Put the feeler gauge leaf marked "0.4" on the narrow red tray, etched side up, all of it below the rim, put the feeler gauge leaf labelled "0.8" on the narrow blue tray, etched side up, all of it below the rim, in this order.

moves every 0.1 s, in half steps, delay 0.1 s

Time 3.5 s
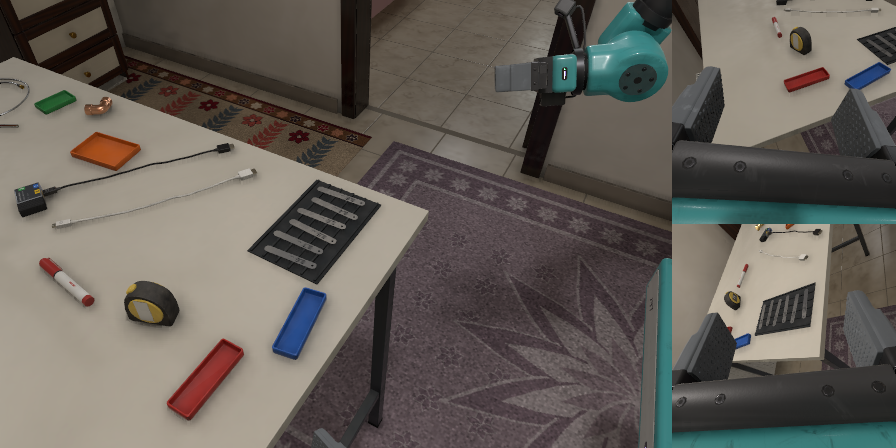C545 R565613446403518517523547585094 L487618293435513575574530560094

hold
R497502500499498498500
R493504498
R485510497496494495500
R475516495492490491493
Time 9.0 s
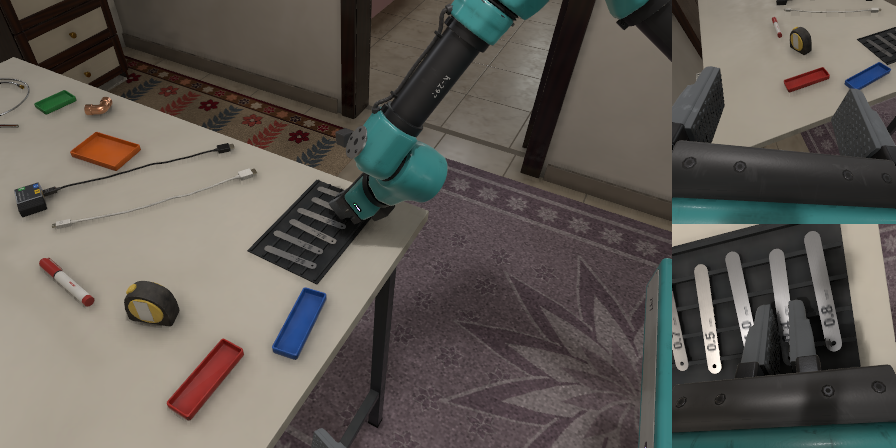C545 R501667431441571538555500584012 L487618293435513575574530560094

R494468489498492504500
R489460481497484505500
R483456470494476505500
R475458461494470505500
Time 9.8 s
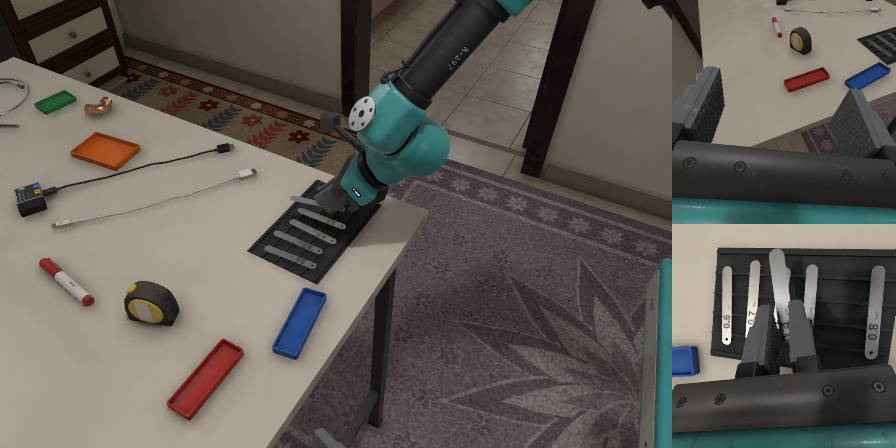C545 R493651417429569511524508597012 L487618293435513575574530560094

R466482440496466501500
R464482438497464500500
R464486438497464500500
R464488438497466500500
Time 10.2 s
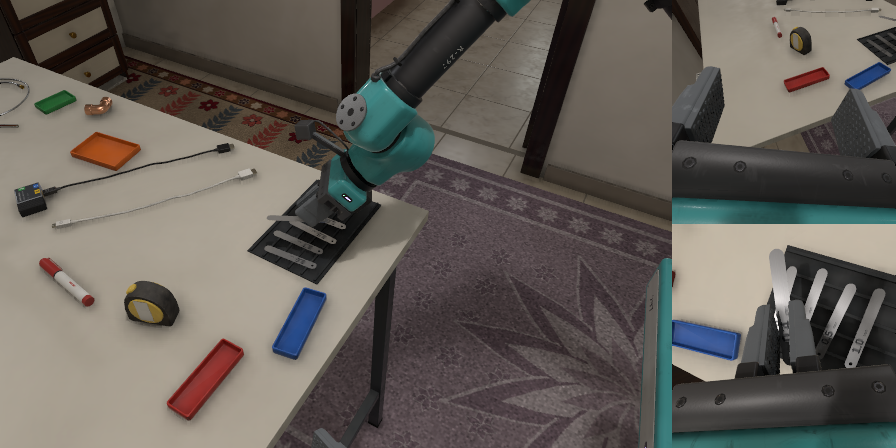C545 R485648404428569491497511599012 L487618293435513575574530560094

R463488437499464498500
R464490438500464497500
R463494434503466497500
R462494435503466497500
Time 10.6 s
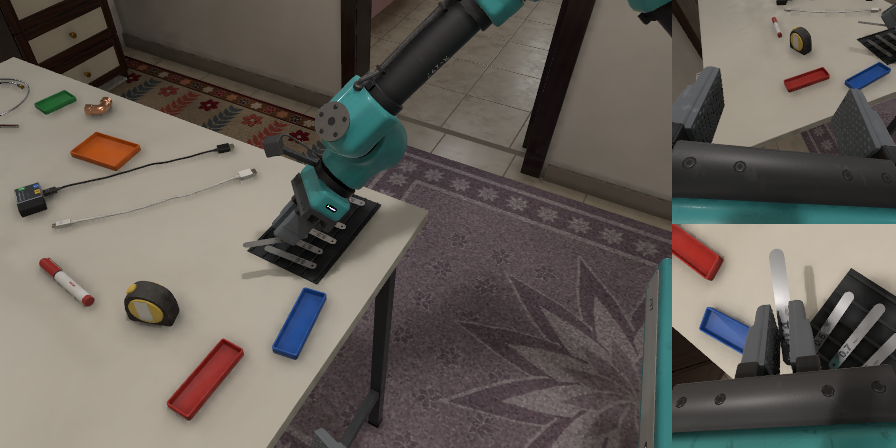C545 R478646390435570472471511595012 L487618293435513575574530560094

R463496434503466497500
R465498436503466497500
R465500433506466498500
R465502436507466496500
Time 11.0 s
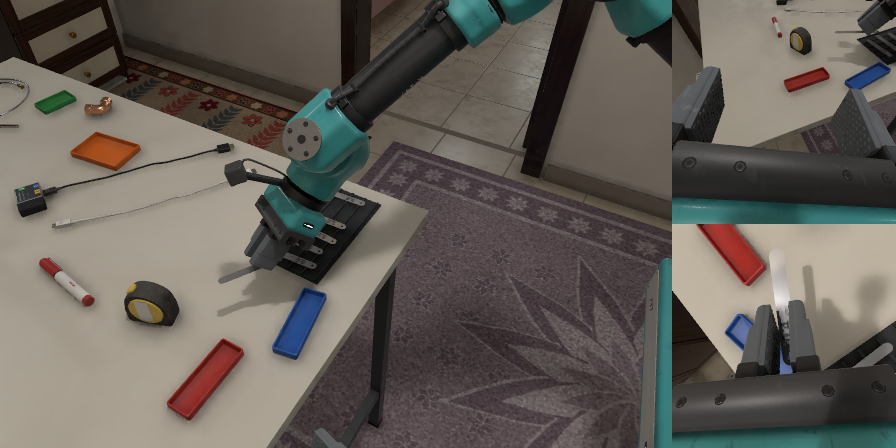C545 R471645377444573460451510587012 L487618293435513575574530560094

R466502434509466498500
R465504433509466498500
R464506431510468497500
R465512433513468497500
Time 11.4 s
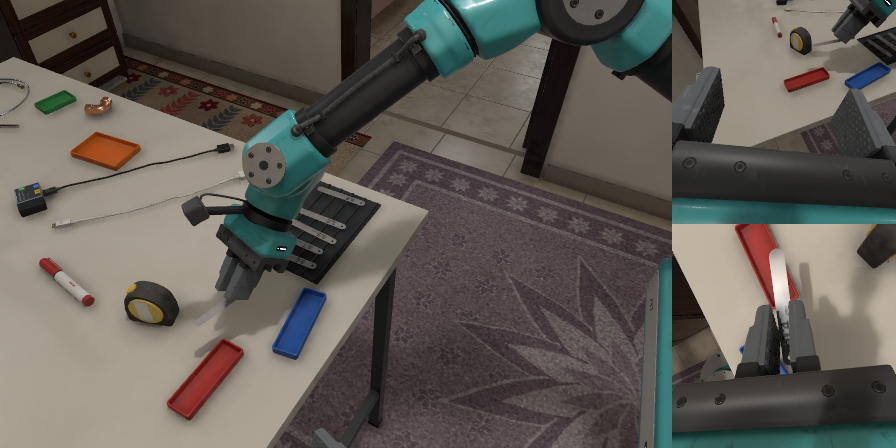C545 R462646361459577452428505570012 L487618293435513575574530560094

R466514434514470498500
R470518439513474497500
R479518455510482497500
R488518476507488499500
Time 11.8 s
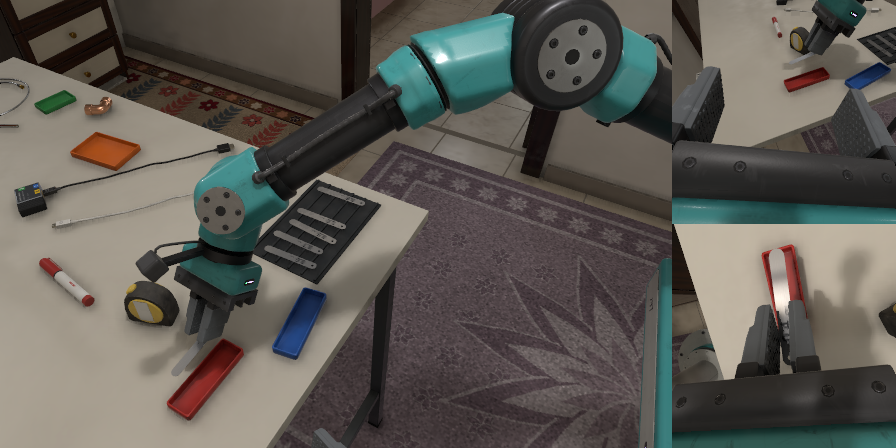C545 R455649347471583453416501554012 L487618293435513575574530560094

R494510489
hold
hold
hold
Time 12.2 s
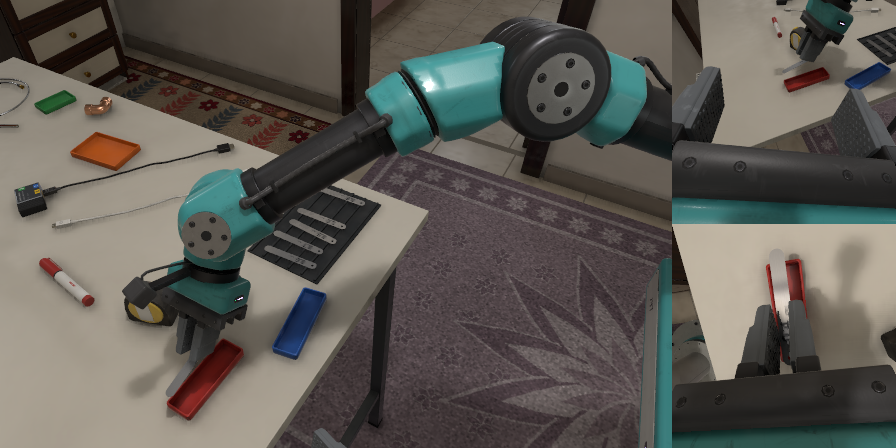C545 R454651345473584454414500550012 L487618293435513575574530560094

R503510503
R504520507
R506530511
R507536512
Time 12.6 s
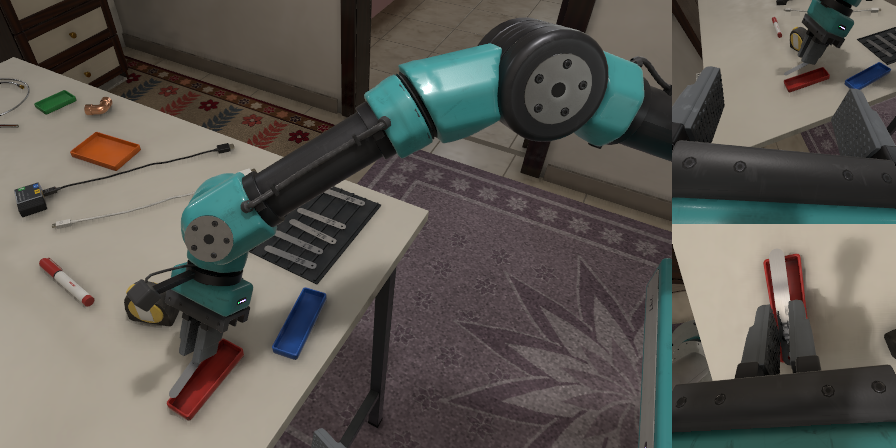C545 R455654346473584454414500550012 L487618293435513575574530560094

R505538509
R504534505
R503526503
R500520503502502499500
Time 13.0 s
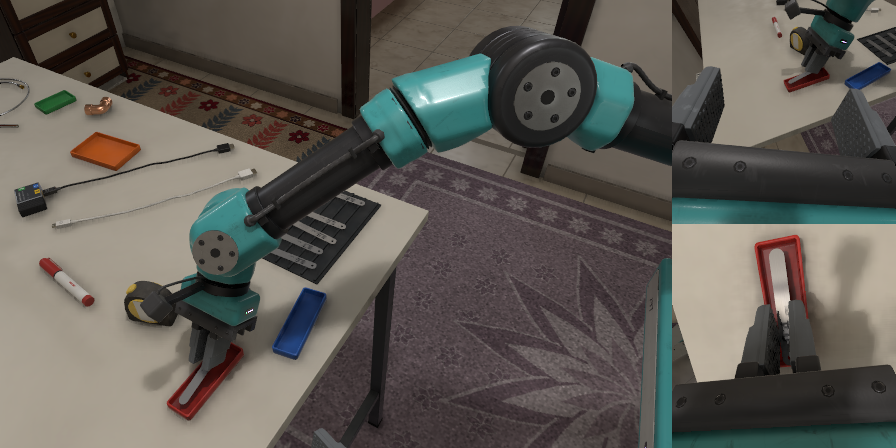C545 R456662348473584454414500550012 L487618293435513575574530560094

R498514501
R500508500500500500500
hold
hold
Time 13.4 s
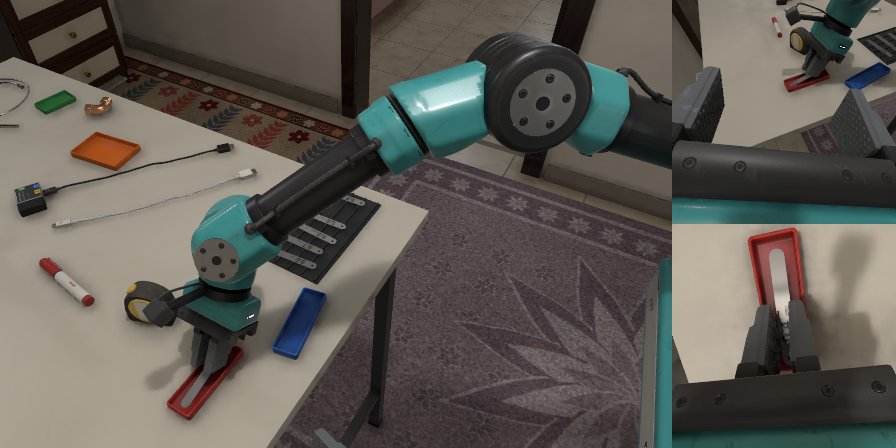C545 R456664348473585454414500551012 L487618293435513575574530560094

hold
R500500500500500500510
hold
hold
hold
